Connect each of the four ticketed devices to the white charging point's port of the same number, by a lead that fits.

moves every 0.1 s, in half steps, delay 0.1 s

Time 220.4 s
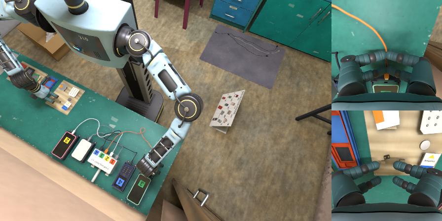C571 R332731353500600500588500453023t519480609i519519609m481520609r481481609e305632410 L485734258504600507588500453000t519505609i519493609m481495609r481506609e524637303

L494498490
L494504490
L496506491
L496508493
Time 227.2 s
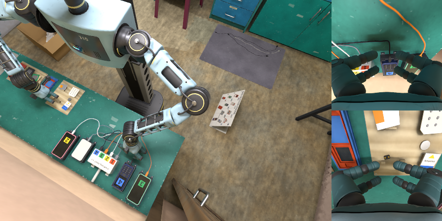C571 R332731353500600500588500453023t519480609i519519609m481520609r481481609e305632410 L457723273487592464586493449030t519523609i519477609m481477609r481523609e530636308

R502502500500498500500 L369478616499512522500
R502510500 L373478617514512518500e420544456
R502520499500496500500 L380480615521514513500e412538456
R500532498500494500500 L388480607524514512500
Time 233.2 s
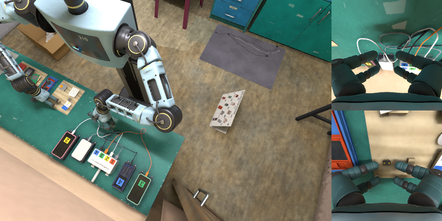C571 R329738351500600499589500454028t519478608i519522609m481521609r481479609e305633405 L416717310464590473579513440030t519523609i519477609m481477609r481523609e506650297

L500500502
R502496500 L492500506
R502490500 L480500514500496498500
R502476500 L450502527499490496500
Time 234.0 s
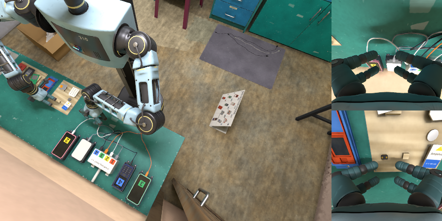C571 R329732349503600496589496454030t519477609i519523609m481523609r481477609e305632408 L403718316471591469585508447030t519523609i519477609m481477609r481523609e489657297

R534448401446492460500 L374508568490474489500
R540448384435492453500 L401516558493480494500
R542446378431492452500 L432524543495486497500
R538448379431494454500 L463526524
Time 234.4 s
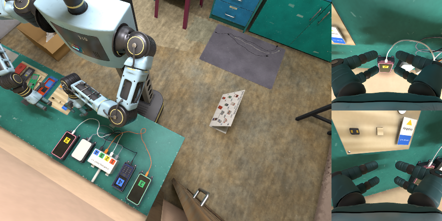C571 R335723333526592469586464464030t519477609i519523609m481523609r481477609e305630411 L383720326482590461591501459030t519523609i519477609m481477609r481523609e460664306

R533452389436496460500 L485522511
R521464414449498471500
R512476443465502481500
R507486471480502491500 L502502500500500500500
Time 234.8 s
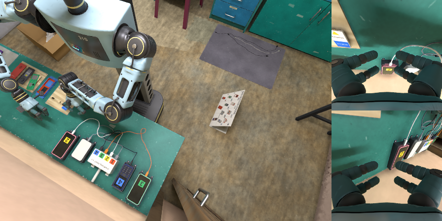C571 R341716315545570444576437482030t519477609i519523609m481523609r481477609e305633408 L380724328483590460592500461030t519523609i519477609m481477609r481523609e454666310

hold
hold
L502498500
hold
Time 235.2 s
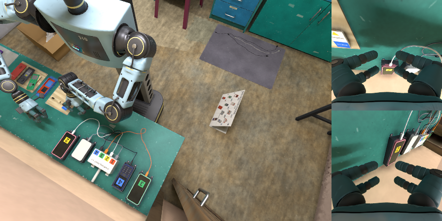C571 R341715313546565439574434486030t519477609i519523609m481523609r481477609e306635408 L380724328483590460592500461030t519523609i519477609m481477609r481523609e454666310

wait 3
R504498501
hold
hold
B500499499
B498492496
B494480490
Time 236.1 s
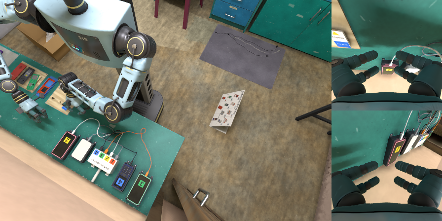C571 R341715313546565439574434486030t519477609i519523609m481523609r481477609e306635408 L379724328483590460592500461030t519523609i519477609m481477609r481523609e454666310

B490467483
B487458478
B487456477
B488462480
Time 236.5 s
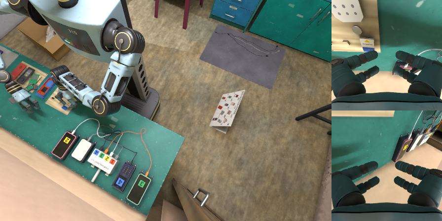C571 R325715328543565437573434482030t519477609i519523609m481523609r481477609e296635422 L364724342481590461590500456030t519523609i519477609m481477609r481523609e440666318

B492473486
B496487493
hold
R510496494
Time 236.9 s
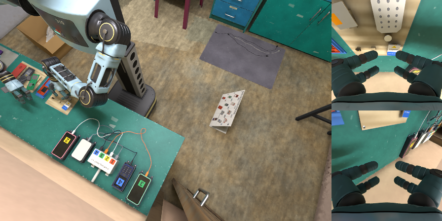C571 R314715339541564435572434479030t519477609i519523609m481523609r481477609e288635436 L354724351480590461588500453030t519523609i519477609m481477609r481523609e427666326

hold
hold
hold
hold
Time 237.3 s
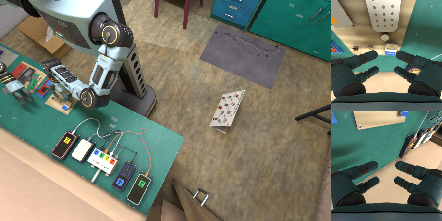C571 R315715338540565435572434479030t519477609i519523609m481523609r481477609e288635436 L355724350480590462588500453030t519523609i519477609m481477609r481523609e427666326

hold
hold
L502506499
L500514498
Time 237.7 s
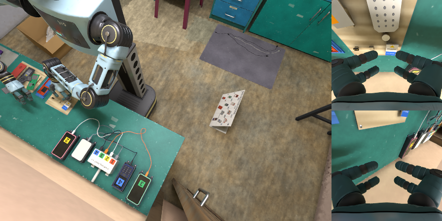C571 R315715338540565435572434479030t519477609i519523609m481523609r481477609e288635436 L355724350480590462588500453030t519523609i519477609m481477609r481523609e427666326

L498530493
L496540491502500500500
L497548489
L498548491
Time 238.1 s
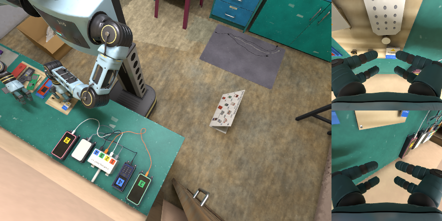C571 R315715338540565435572434479030t519477609i519523609m481523609r481477609e288635436 L354729349480590462588500453030t519523609i519477609m481477609r481523609e427667326

L499542494502500500500
L500536498
L502526499
L504518501
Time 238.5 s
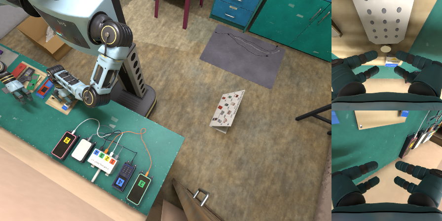C571 R315715338540565435572434479030t519477609i519523609m481523609r481477609e288635436 L353736348480591463588500453030t519523609i519477609m481477609r481523609e427669328

hold
hold
hold
Lt500495500i500505500m500505500r500495500
hold
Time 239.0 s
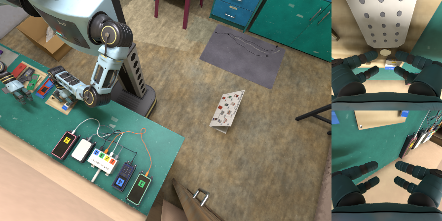C571 R315715338540565435572434479030t519477609i519523609m481523609r481477609e288635436 L354737348480591463588500453030t519523609i519477609m481477609r481523609e428669329

Lm500505500
Lt500496501i500504501m500505500r500495500
Lt500496501i500504501m500505500r500495500
Lt500496501i500504501m500505500r500495500
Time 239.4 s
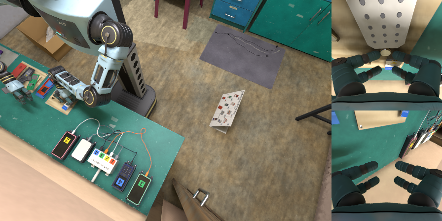C571 R315715338540565435572434479030t519477609i519523609m481523609r481477609e288635436 L354737348480591463588500453019t519517608i519482608m481483609r481517609e428670329

Lt500496500i500504500m500505500r500495500
Lt500495500i500505500m500505500r500495500
Lm500505500r500495500
Lt500501500i500499500m500505500r500495500
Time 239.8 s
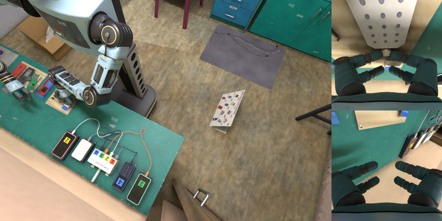C571 R315715338540565435572434479030t519477609i519523609m481523609r481477609e288635436 L354737348480591463588500453010t519512609i519486609m481488609r481512609e428670329

Lt500502500i500499500m500505500r500495500
Lm500505500r500495500
Lt500499500i500501500m500500499r500500499
Lt500498500i500503499m500502498r500499498
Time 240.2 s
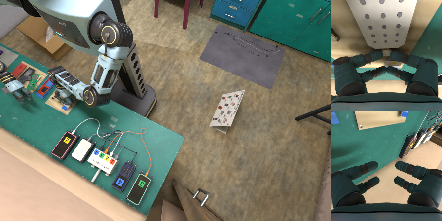C571 R315715338540565435572434479030t519477609i519523609m481523609r481477609e288635436 L354737348480591463588500453010t519512608i519486608m481493609r481507609e428670329

Lt500497499i500504499m500502497r500498497
hold
L502500500
L502496500i500504498
L502494500
L502488500
L502484500t500499500i500502499m500501500r500499500
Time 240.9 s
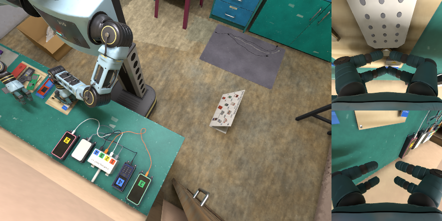C571 R315715338540565435572434479030t519477609i519523609m481523609r481477609e288635436 L354737348480591463588500453010t519512608i519486608m481494608r481507607e428670329

L502478500
L502476500
L502476500t500498499
L502480500
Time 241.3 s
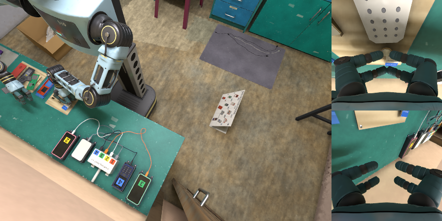C571 R315715338540565435572434479030t519477609i519523609m481523609r481477609e288635436 L353734348480591463588500453010t519512609i519486608m481493608r481507608e428669328

hold
hold
L502496500
hold
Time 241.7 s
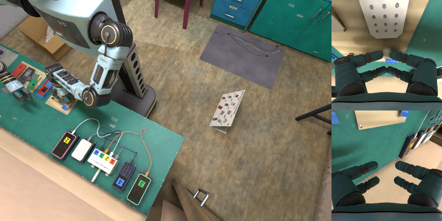C571 R315715338540565435572434479030t519477609i519523609m481523609r481477609e288635436 L353732348480591463588500453010t519512609i519486609m481493608r481507608e428668327

hold
L502494500
L502490500
L502478499502498500500
L501466496505498503500
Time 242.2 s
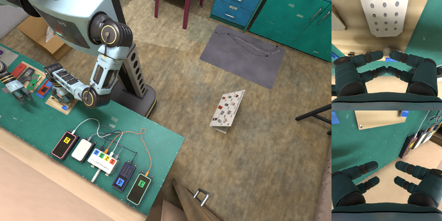C571 R315715338540565435572434479030t519477609i519523609m481523609r481477609e288635436 L353731348480591463588500453010t519512609i519486609m481493608r481507608e428668327

L497460487516494510500
L493458480529490517500
R506496499497500497500 L487460468543486525500e557492458
R512496495491500496500 L485464459555484530500
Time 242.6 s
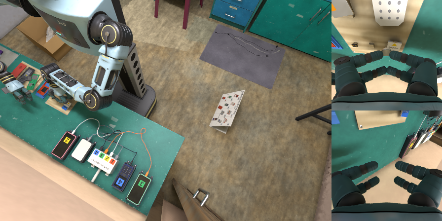C571 R315715338541565435572434479030t519477609i519523609m481523609r481477609e288635436 L352725346476593472590510457010t519512609i519486609m481493608r481507608e431667324

R524494485481500487500 L482464455560482533500
R537492476470500480500 L481464452564482532500
R546490470461500476500e525578514 L481466452565482530500i500503499
R550488465453500472500e542606523 L481468450563482528500t500498499m500502499r500498499
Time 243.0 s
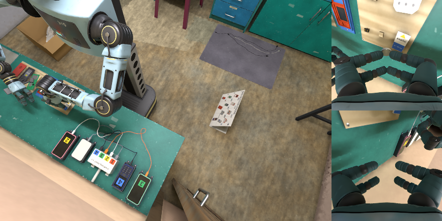C571 R319714335546554429567427487030t519477609i519523609m481523609r481477609e289638437 L349719340461592500589537474010t519512609i519486609m481493608r481507608e442667318

R550488465450502469500e562628525 L484476449564482526500t500497498i500504498m500503498r500497498
R548488464446502466500e579638521 L484484447566484524500
R545488466448504469500e588632509 L484496447569484523500i500505497
R545490468453504472500e592620496 L485504443571486521500
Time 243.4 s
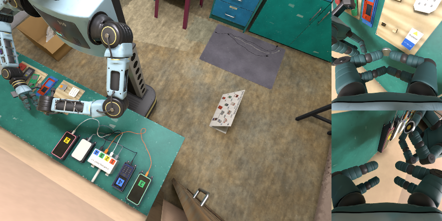C571 R328711329553524419553416510030t519477609i519523609m481523609r481477609e297656440 L345715332448581528584554500010t519512609i519486609m481494608r481506608e450668317

R541494467464504479500e580594484 L485508443571486519500
R537498466477502486500e565572477 L483510442572488517500
R531502466e547548474 L485508445570490517500
R526502467495500497500e533534475 L488508450565492514500
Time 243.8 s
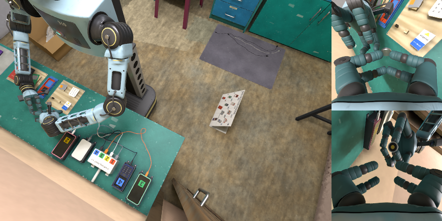C571 R334710323553502416543414525030t519477609i519523609m481523609r481477609e310673438 L342716323438559553578556528010t519512609i519486609m481494608r481506608e448671320

R520500476e521522480 L491504461551494512500
R512496484e513514487 L495500476533496508500t500498499i500503498m500501499r500499499
R508496492 L499498487517498504500
hold
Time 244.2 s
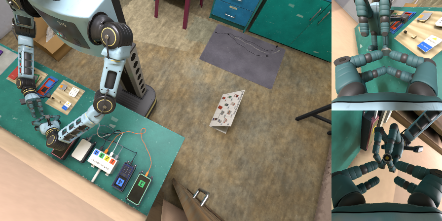C571 R337710319554500416543414527030t519477609i519523609m481523609r481477609e314678435 L340717317434538564573551545010t519512609i519486609m481494608r481507608e437670323

hold
R502498500 L502498500
L502498500500500500500
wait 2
L503498503
hold
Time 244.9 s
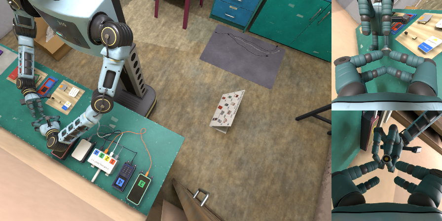C571 R337710319554500416543414527030t519477609i519523609m481523609r481477609e315678435 L340717316433537565573550546010t519512609i519486609m481493608r481507608e434669324

hold
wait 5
R505498497 L503496503
R508498494
R512498486e513512489
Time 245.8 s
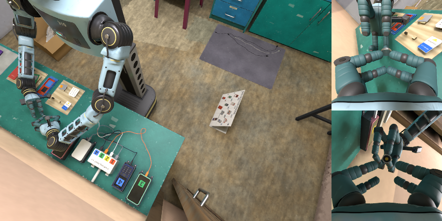C571 R337710318554500416543414527030t519477609i519523609m481523609r481477609e315678435 L340716316434537565573550546010t519512609i519486609m481493608r481507608e435669324

R515498481e518514484
R515498479e519516482
R515498479e517514481
R513500481e514512483
